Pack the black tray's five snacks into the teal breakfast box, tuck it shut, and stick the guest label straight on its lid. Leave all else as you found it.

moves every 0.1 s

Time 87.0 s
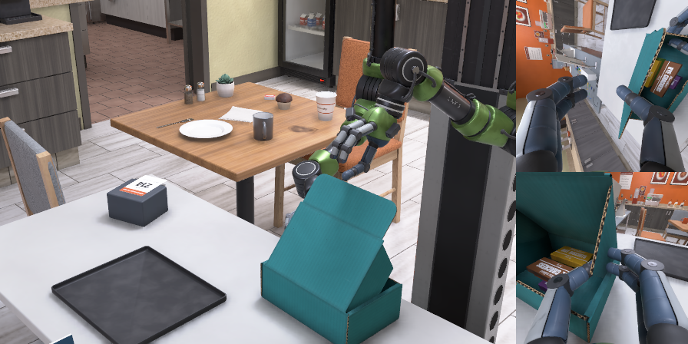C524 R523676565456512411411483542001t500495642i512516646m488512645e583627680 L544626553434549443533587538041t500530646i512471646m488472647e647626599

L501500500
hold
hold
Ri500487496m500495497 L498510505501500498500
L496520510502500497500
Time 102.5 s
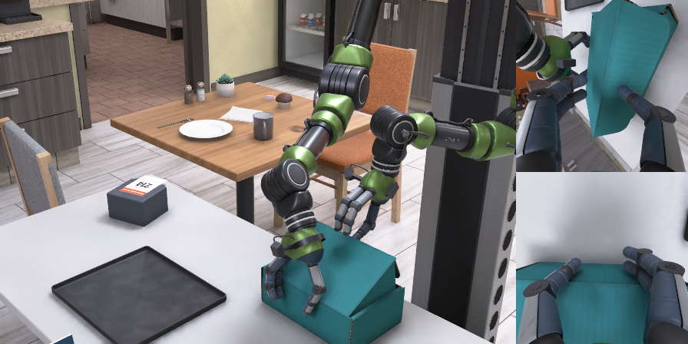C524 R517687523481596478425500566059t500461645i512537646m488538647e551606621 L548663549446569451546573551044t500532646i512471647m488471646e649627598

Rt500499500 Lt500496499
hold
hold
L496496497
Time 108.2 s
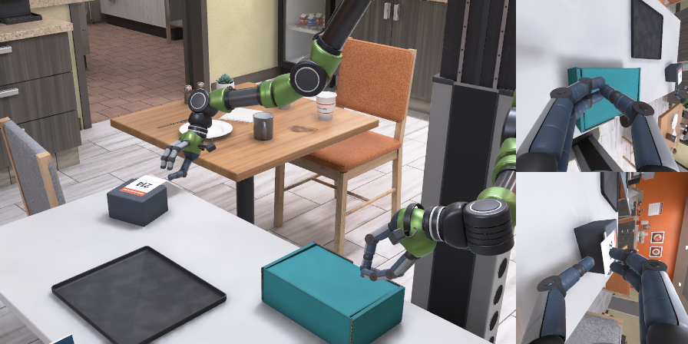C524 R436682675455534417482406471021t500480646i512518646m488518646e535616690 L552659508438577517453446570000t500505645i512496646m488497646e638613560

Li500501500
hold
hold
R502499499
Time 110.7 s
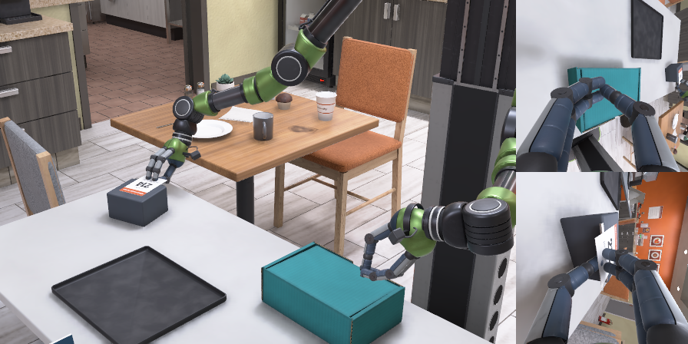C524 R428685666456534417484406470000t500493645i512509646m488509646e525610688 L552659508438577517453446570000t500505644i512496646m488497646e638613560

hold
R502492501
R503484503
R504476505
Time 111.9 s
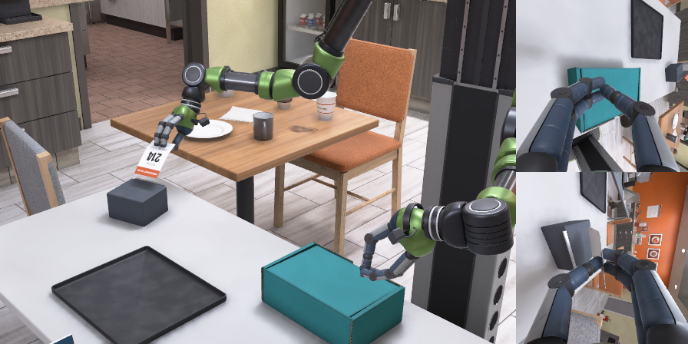C524 R436661670455535418483406470000t500494644i512507646m488507646e541619686 L551659508438577517453446570000t500505644i512496646m488497646e638613560

R543495453500503501500
R545499448499503501500
R545500447499503501500
R544500447499504500500
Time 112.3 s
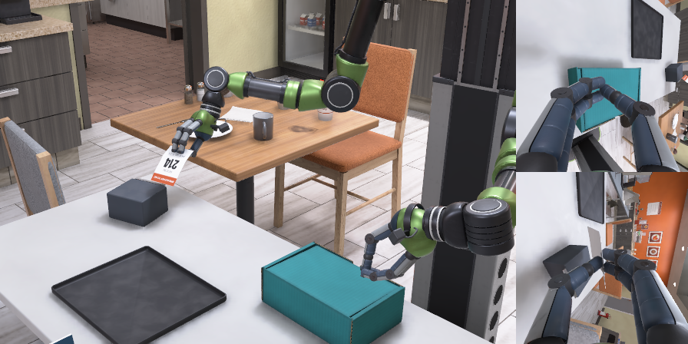C524 R450660653451535420482406470000t500494644i512507646m488507646e560626678 L552659508438577517453446570000t500505644i512496646m488497646e638613560

R544500448499504500500
R545500448499503500500
R545500448499503500500
R545500448500503500500
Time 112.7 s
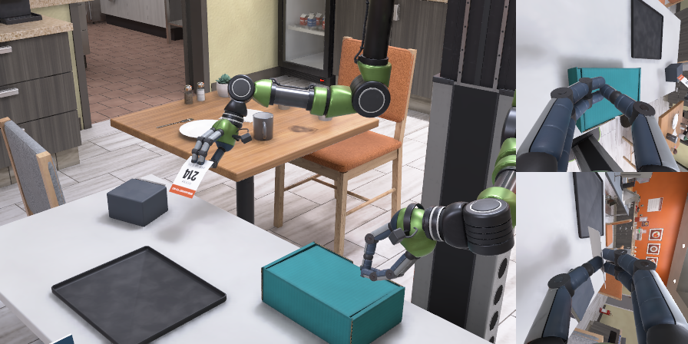C524 R465660635448535422480406471000t500494644i512507646m488507646e577628674 L552659508438577517453446570000t500505644i512496646m488497646e638613560

R544500448500503500500
R544500448499503500500
R544500448499503501500
R544501449499504501500
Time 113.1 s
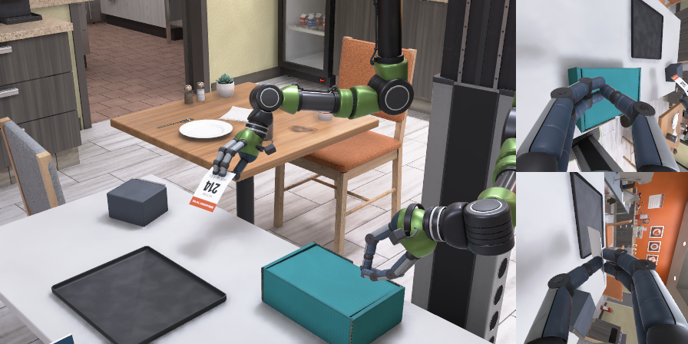C524 R480660617444535425479406472000t500494644i512507646m488507646e591627678 L552659508438577517453446570000t500505644i512496646m488497646e637613560

R544501449500504500500
R544500449500503500500
R544500448499503500500i500494497
R544500448499503500500
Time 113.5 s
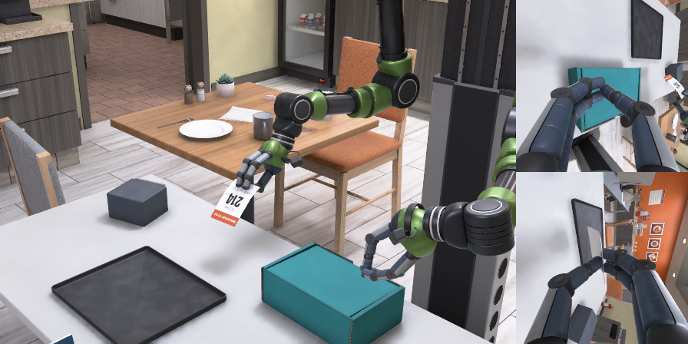C524 R495660599440535428478406473000t500494644i512507646m488507646e594626686 L552659508438577517453446570000t500505644i512496646m488497646e637613560

R544501448499503500500
R544500449500503500500
R544500448500503500500
R544500448500503500500
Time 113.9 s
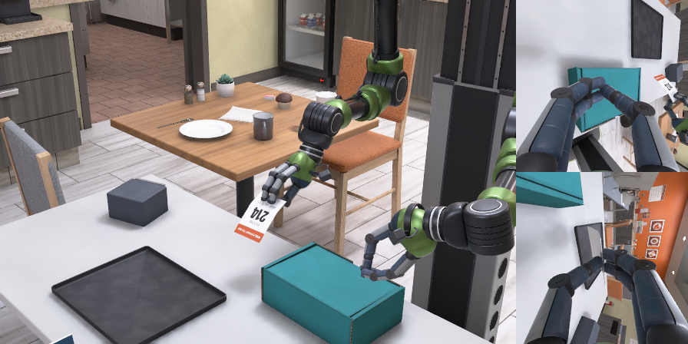C524 R510661581437534430477406474000t500494644i512507646m488507646e587626689 L552659508438577517453446570000t500505644i512496646m488497646e637613560

R544500448499503499500
R544500448499503499500
R544500448500503499500
R544500448500503500500
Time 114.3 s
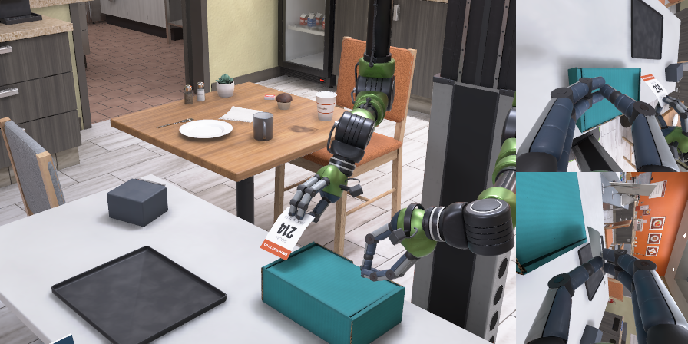C524 R525661563434534433476406476000t500494644i512507646m488507646e580627680 L552659507438577517453446570000t500505644i512496646m488497646e637613560

R544500448500504500500
R544500449500504500500
R541500451500503500500
R529500466
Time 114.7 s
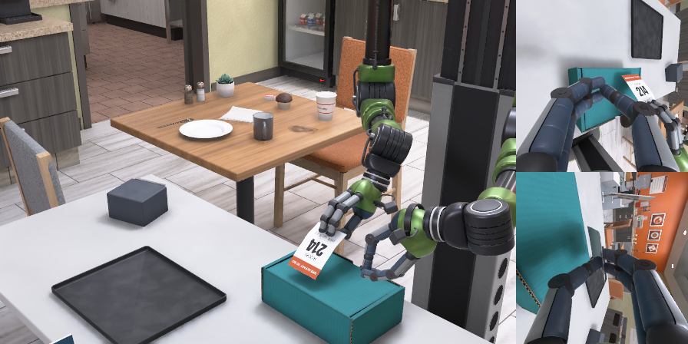C524 R538661547431534436475406477000t500494644i512507646m488507646e578627663 L552659507438577517453446570000t500505644i512496646m488497646e638613560

R516499483
R505499497500500499500
hold
hold
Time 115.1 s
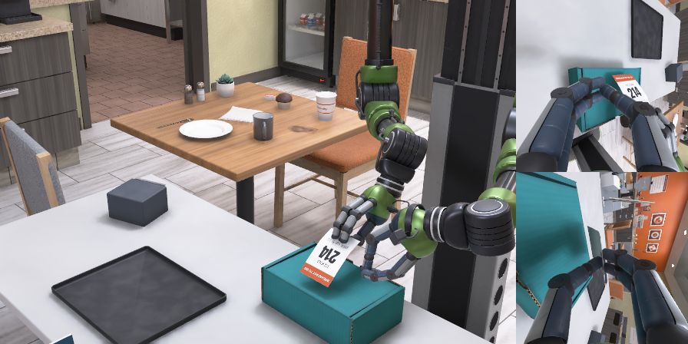C524 R544661541430534437475406477000t500494644i512507646m488507646e578626659 L552659507438577517453446570000t500505644i512496646m488497646e638613560

hold
hold
hold
R499500501
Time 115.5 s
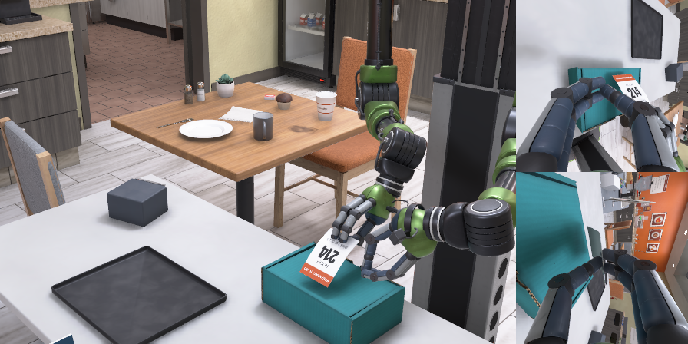C524 R543661541431535437474406477000t500494644i512507646m488507646e578626659 L552659507438577517453446570000t500505644i512496646m488497646e638613560

R499500501
hold
hold
R499507502 L485502512
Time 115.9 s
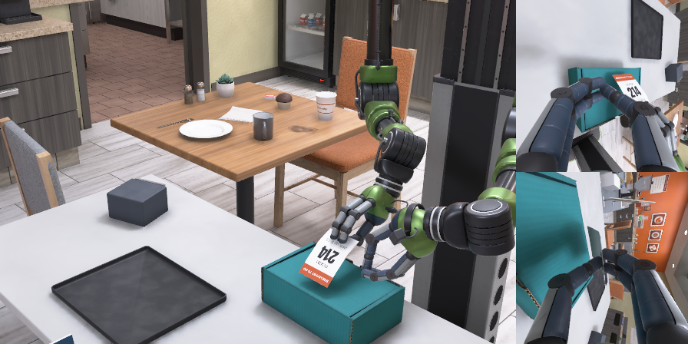C524 R543662541431535437474406477000t500494644i512507646m488507646e578626659 L552659507438577517453446570000t500505644i512496646m488497646e638613560

R499514504 L470506524
R499519506501500499500t500505498m500493497 L457510534500499500500
R501518507503500496500 L454512537
R504516508506500493500 L456516537
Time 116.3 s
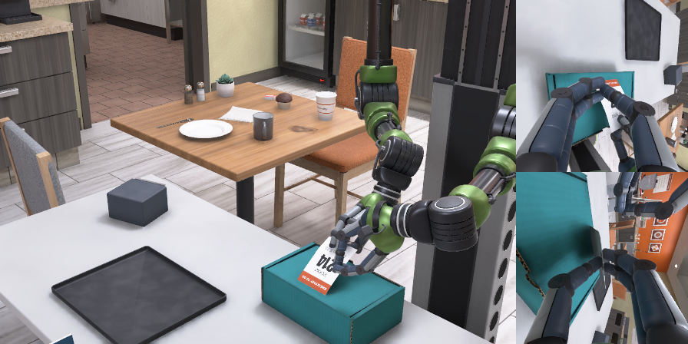C524 R543668542431538438472407475000t500494644i512507646m488507646e578626659 L538662518438577517452446569000t500505644i512496646m488497646e633614563

R506514507509500490500 L461520535
R507514507512500487500 L472526528
R506514506513500485500 L483529519
R504510504510500488500 L492527510
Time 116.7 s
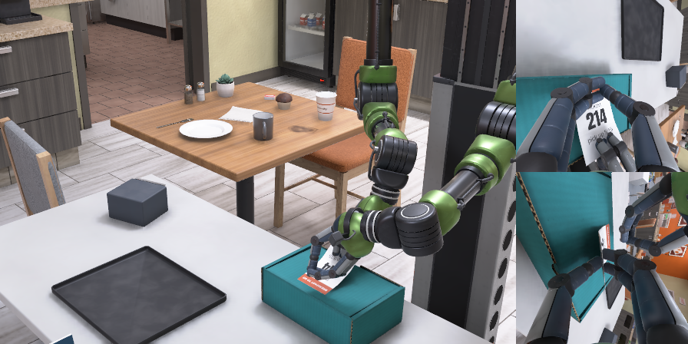C524 R545673544438555444459417463000t500494644i512507646m488507646e577626656 L528671526438577517452446569000t500505644i512496646m488497646e628613566

L497522505
L500518502
R500499501501500499500t500504499i500495498m500495498 L501515502
R499497499505500495500t500501499i500498499m500498499 L501510501
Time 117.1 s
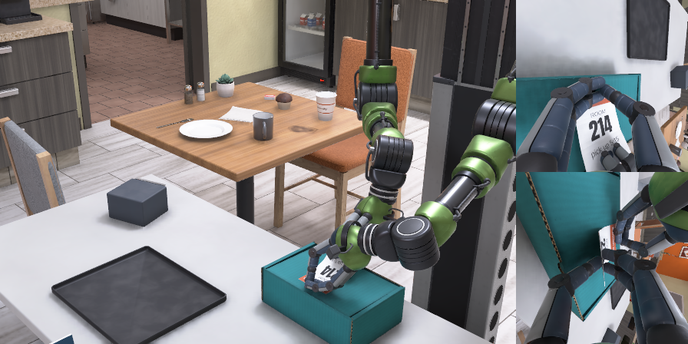C524 R545674545441559446456420460000t500493645i512507646m488507646e577626655 L528678527438576517452446569000t500505644i512496646m488498645e626611564

R497496498509500490500t500499500i500501500m500501500
R495494496512500487500t500498500i500502500m500502500 L501504502
R495494496513500486500t500497500i500504500m500504500
R499495500509500490500t500496500i500505500m500505500
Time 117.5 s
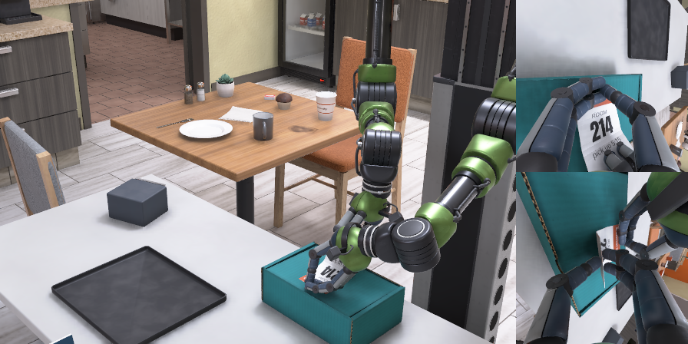C524 R544673544450574455445433450001t500491645i512510646m488510646e575623647 L528678526438576517452446569000t500506645i512496646m488500645e625610563

R505496505505500494500t500489500i500508500m500509500 Lm500498501
R509497509t500488500i500507500 Lt500498499m500497501
R510497510t500489501i500505501
R508498508t500497501 Lt500498499m500496502
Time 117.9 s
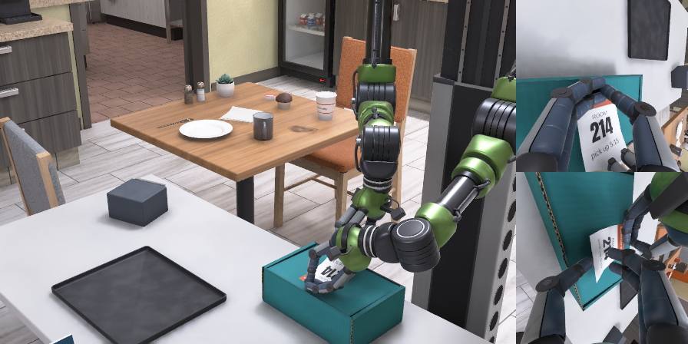C524 R547672546453577457443436448021t500478645i512517646m488517646e574623646 L528678527438576517452446569000t500507645i512496646m488500644e625610563

Rt500501500
Rt500503500i500501500
Lt500499500
Lm500496502
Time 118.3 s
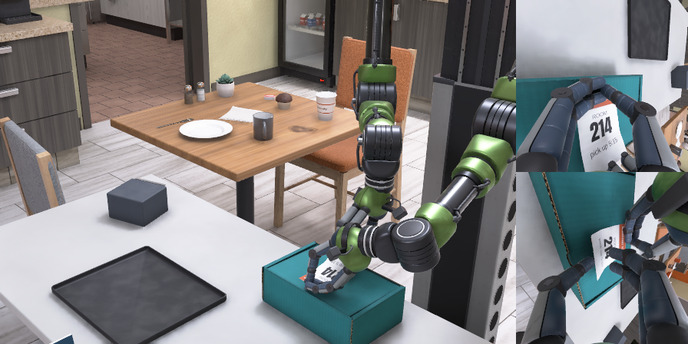C524 R548672546453577457443436448020t500481645i512518647m488518646e575624647 L528678527438576517452446569000t500507645i512496646m488501644e625610563

hold
R502498504499501500500t500496500i500505500m500505500 L502502503t500499499m500495502
R512493520495503501500t500495500 L510502510
R522488537491506502500t500496500 L519503519
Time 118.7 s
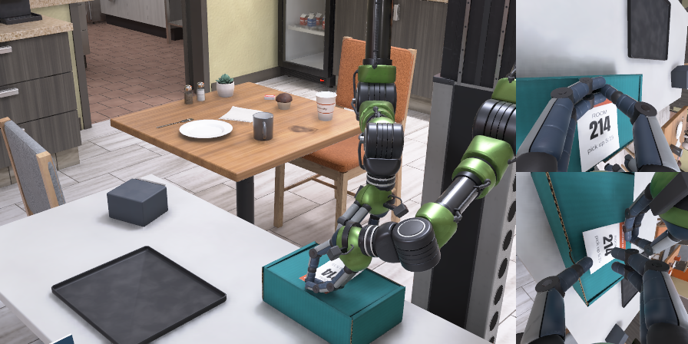C524 R549671549451575456442434451027t500477645i512522647m488522646e575624649 L529678528438576517452446569000t500507644i512496646m488501644e626611564

R521485549488509500500t500490500i500510500m500510500 L527503526
R511483550487511498500t500484500i500516500m500516500 L530502530500501500500
R492484545487512493500 L530502529t500499500m500495502
R475486539487513490500m500509500 L529503527m500495502
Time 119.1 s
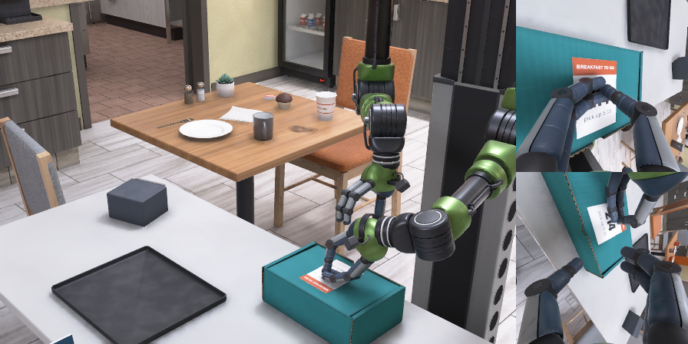C524 R553666564448570452436430467053t500464646i512535647m488534646e578628670 L537678536438576517453446570000t500507644i512496646m488500644e636619574

R464488535487514487500 L529504526
R461488535487514487500 L526503527
R462487535487515487500 L513502528
R463487536487515487500 L496501526
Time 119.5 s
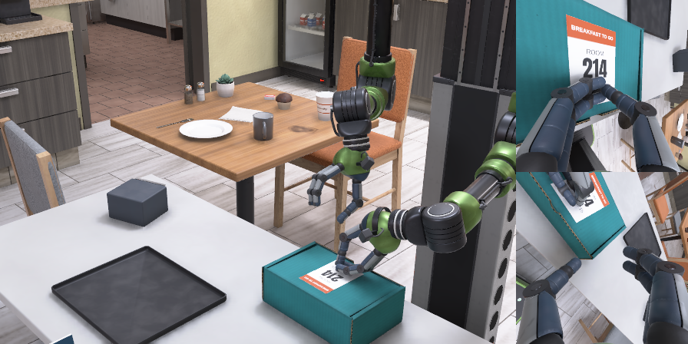C524 R538662577452571449421440491059t500461645i512538647m488538646e581627683 L545679545438576517453446570000t500507644i512496646m488499644e645624584

R462487536487515487500 L480501511t500500499
R461488536487514487500 L470501492
R460487535487514487500 L466500476
R461488534487514487500 L465500470
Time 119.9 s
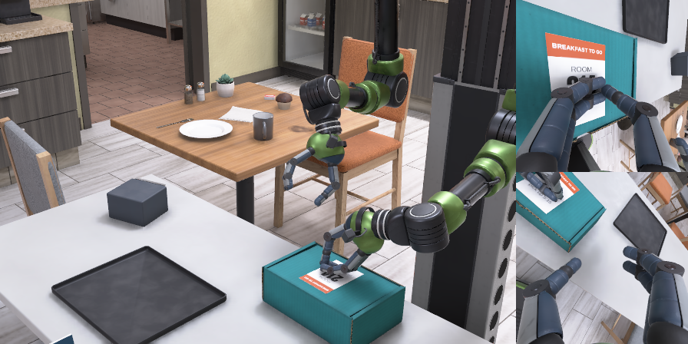C524 R525657589455571446412454514060t500461645i512538647m488538646e588626687 L535679543438576518453446570000t500508644i512496646m488500644e639622580

R461487534487515487500 L465499468
R465489534488514488500 L469499468
R475491525491510491500 L483499468
L501500468
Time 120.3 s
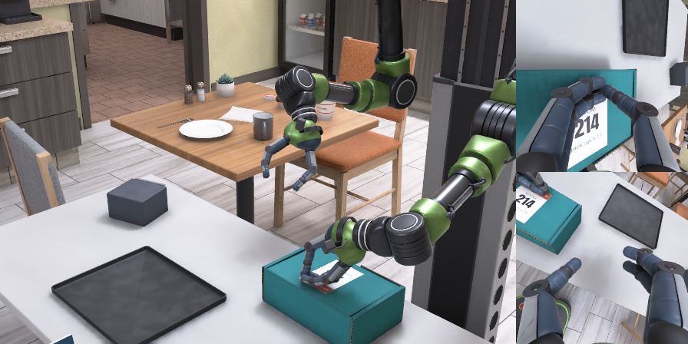C524 R514654599457570443410469531060t500461645i512538647m488538646e593626684 L526678532438576518453446570000t500508644i512496646m488500644e626613567

L517500471
L527501477
L534501495m500494502
L536502513
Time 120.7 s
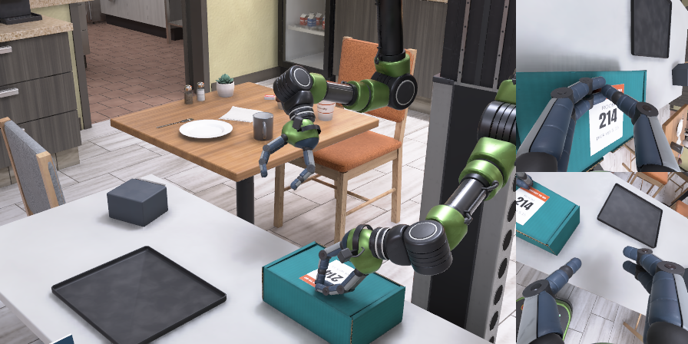C524 R513654599456570443410470532060t500461645i512538647m488538646e593626684 L534678525438576517453446570000t500508644i512496646m488500644e628612564

L537502527
L537502532
L537502534
L535502532m500496502
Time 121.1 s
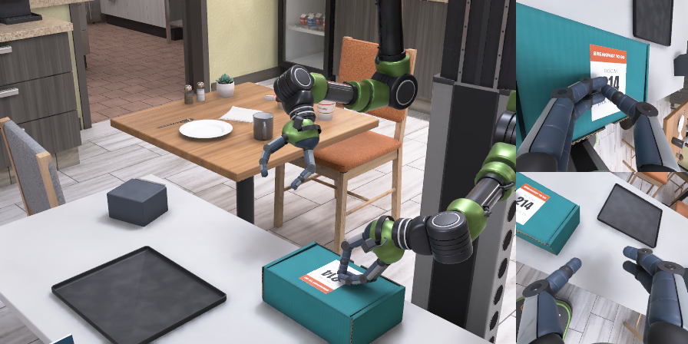C524 R513654600456570443410470532060t500461645i512538647m488538646e593626684 L546678536438576517453446570000t500508644i512496646m488498644e641621577

L526497521
L517490508
L514477494
L516466485m500499501
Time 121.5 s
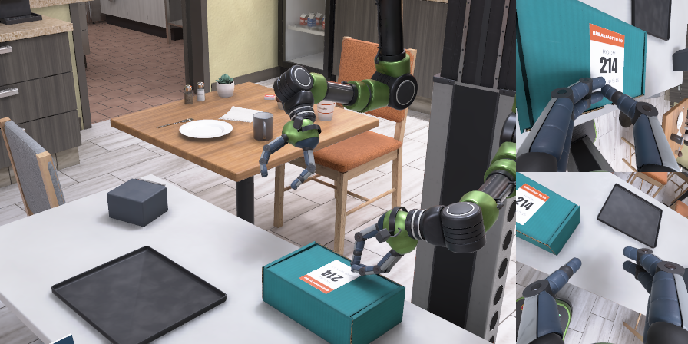C524 R513654599456570443410470532060t500461645i512538647m488538646e593626684 L553674538438577517453446570000t500507644i512496646m488495645e647624583

L525462479497500501500t500507502i500492501m500492502
L533464474495500502500t500522503i500477502m500477502
L541471471492499503500t500529502i500470501m500474501
L545476468490499504500t500525500i500474500m500473500
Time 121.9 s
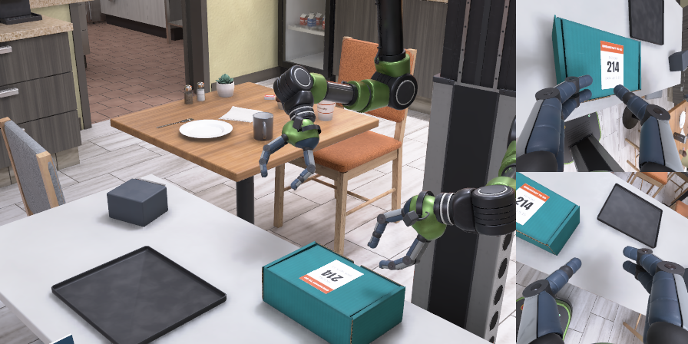C524 R513654599456570443410470532060t500461645i512538647m488538646e593626684 L564663529436576512454449573040t500530646i512473648m488474648e651625584

L547480467489499505500i500484499m500483499
L547481466489499505500m500491499
L547482466489499504500
L545482468489499504500t500499500m500500499
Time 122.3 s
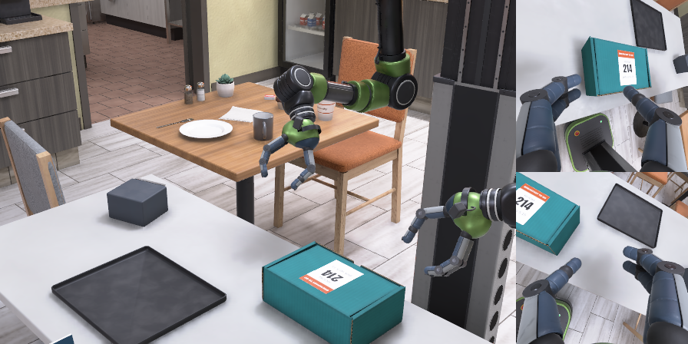C524 R513654599456570443410470532060t500461645i512538647m488538646e593626684 L580656517432573501455457578061t500540646i512462647m488462647e655625584

L532487478t500499500
L517493489
Lm500500501
hold
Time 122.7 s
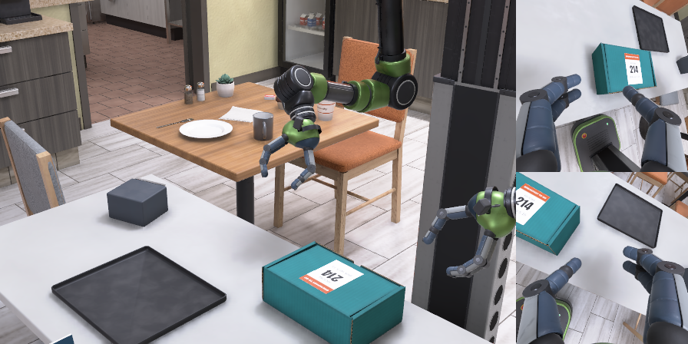C524 R514654599456570443410470532060t500461645i512538647m488538646e593626684 L586654512430572498456460580060t500539646i512462647m488462647e656625582

hold
hold
hold
hold
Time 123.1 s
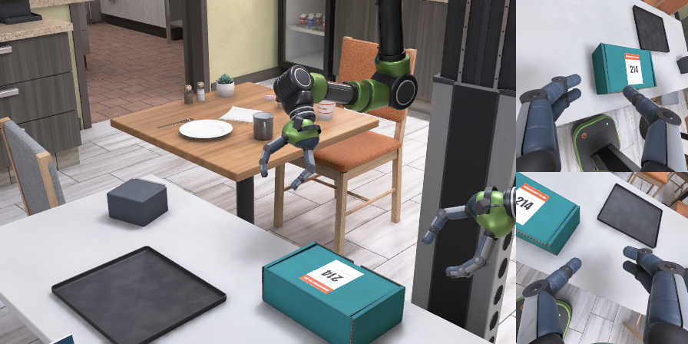C524 R513654599456570443410470532060t500461645i512538647m488538646e593626684 L586654512430572498456460580060t500539646i512462647m488462647e656625582

hold
hold
hold
hold
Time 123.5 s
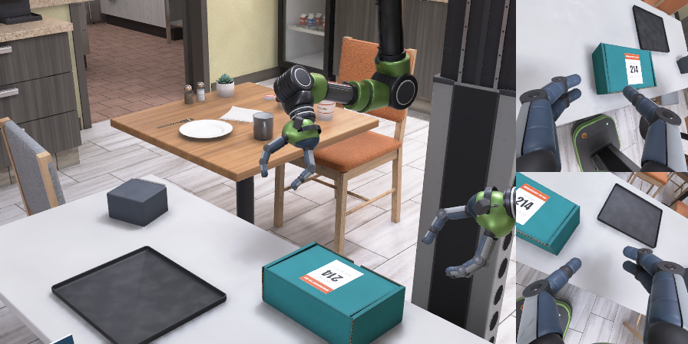C524 R513654599456570443410470532060t500461645i512538647m488538646e593626684 L586654512430572498456460580060t500539646i512462647m488462647e656625582

done
